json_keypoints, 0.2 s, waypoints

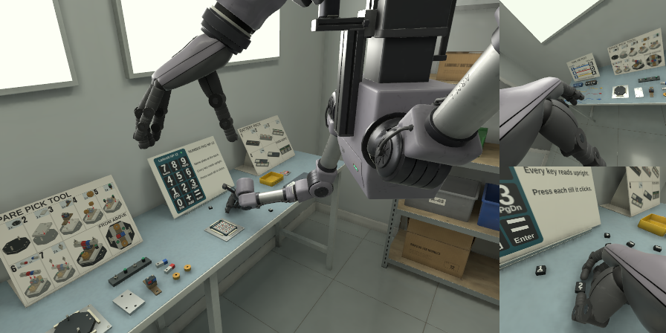R 485 -520 0, 49 3 -87, -9 -99 -8, 11, tips 16 28 108, 23 64 109, 5 44 73, -11 40 65, -27 38 59. L 411 317 631, 0 0 -100, -100 0 0, 96, tips 15 12 123, 26 -105 124, 5 -106 125, -16 -106 122, -40 -102 103. Base. Camera 306 742 759, 5 -92 -39, -100 -4 -3
{"right": {"points": [426.0, -523.3, 104.3, 486.0, -504.7, 0.9, 483.4, -535.4, -1.6], "thumb": [15.6, 28.2, 107.7], "index": [22.5, 64.5, 108.6], "middle": [5.0, 43.7, 73.1], "ring": [-11.3, 40.2, 65.0], "little": [-27.1, 37.8, 58.7]}, "left": {"points": [410.8, 317.0, 750.6, 352.8, 316.9, 630.6, 468.8, 316.9, 630.6], "thumb": [15.0, 12.0, 123.1], "index": [25.9, -105.4, 124.4], "middle": [5.0, -106.2, 125.3], "ring": [-16.1, -106.4, 121.7], "little": [-39.7, -102.0, 103.2]}, "base": [0.0, 0.0, 0.000]}

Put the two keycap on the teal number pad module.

{"right": {"points": [426.5, -523.8, 105.1, 486.4, -506.7, 1.6, 484.0, -534.5, -0.6], "thumb": [16.1, 29.3, 107.7], "index": [22.5, 62.8, 108.5], "middle": [5.0, 43.7, 71.7], "ring": [-11.3, 40.2, 63.6], "little": [-27.1, 37.8, 57.8]}, "left": {"points": [410.6, 316.8, 750.5, 352.6, 316.8, 630.5, 468.6, 316.8, 630.5]}, "base": [-0.5, -0.6, -0.001]}
